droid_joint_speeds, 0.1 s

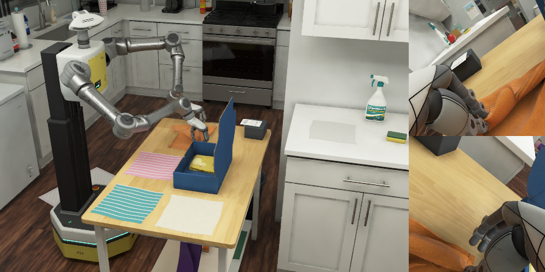R joints 52 30 -58 91 31 -80 66, 716 -94 56, -11 0 -99, 99 -4 -11, 30, tips 15 27 134, 25 74 135, 6 74 136, -11 74 132. L joints 89 42 -115 103 -164 57 -59, 673 148 40, 31 -2 -95, -95 4 -31, 0, tips 17 -40 135, 26 -54 136, 8 -54 137, -11 -51 131. Torso joints 740. Base. Camera 1223 -2333 1245, -19 87 -45, 98 21 0

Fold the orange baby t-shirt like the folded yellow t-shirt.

[-0.01, 0.01, 0.00, 0.01, 0.00, 0.00, 0.00, 0.71, 0.000, 0.000, 0.000, 0.000, 0.000, 0.000, 0.000, 0.000, 0.000, 0.000, 0.000, 0.000, 0.00, 0.02, 0.00, 0.02, -0.02, -0.01, 0.00, 1.00, 0.000, 0.000, 0.000, 0.000, 0.000, 0.000, 0.000, 0.000, 0.000, 0.000, 0.000, 0.000, 0.000, 0.000, 0.000, 0.00]
